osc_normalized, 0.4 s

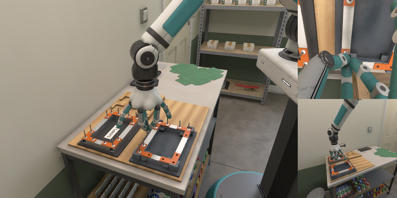R 614 175 110, 0 -1 -100, -31 95 -1, 0, tips 0 -7 146, 91 -30 144, 6 6 147, -6 6 147, -90 -29 145. Base. Camera 575 779 560, 4 -87 -50, -100 -3 -3

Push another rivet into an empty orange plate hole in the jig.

[-0.037, 0.354, -0.103, 0.000, 0.000, 0.000, 1.00, 0.000, 0.000, 0.000, 0.000, 0.000, 0.000, 0.000, 0.000, 0.000, 0.000, 0.000, 0.000, 0.000, 0.000, 0.000, 0.000, 0.000, 0.000]
